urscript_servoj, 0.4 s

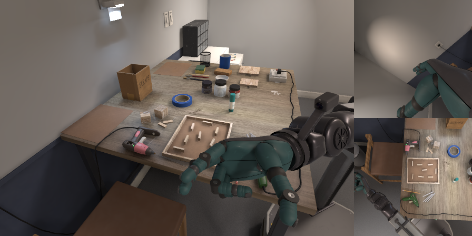R joints -2 102 51 27 -9 68, 789 74 344, 72 68 10, 69 -72 -3, 93, tips 15 -10 122, 24 103 119, 6 105 123, -9 32 82, -19 34 75. Torso joints 604. Camera 890 181 549, -29 -77 -56, -92 38 -5
servoj([-0.0349, 1.7778, 0.051, 0.4743, -0.1648, 1.1883])
rq_move(0)
set_thumb([0.015, -0.010, 0.122])
set_index([0.024, 0.103, 0.119])
set_middle([0.006, 0.105, 0.123])
set_ring([-0.009, 0.032, 0.082])
set_little([-0.019, 0.034, 0.075])
set_torso([0.604])

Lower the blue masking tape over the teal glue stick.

servoj([-0.0065, 1.7815, 0.054, 0.4217, -0.1971, 1.2248])
rq_move(23)
set_thumb([0.015, -0.001, 0.122])
set_index([0.024, 0.095, 0.122])
set_middle([0.006, 0.096, 0.123])
set_ring([-0.009, 0.032, 0.078])
set_little([-0.018, 0.032, 0.071])
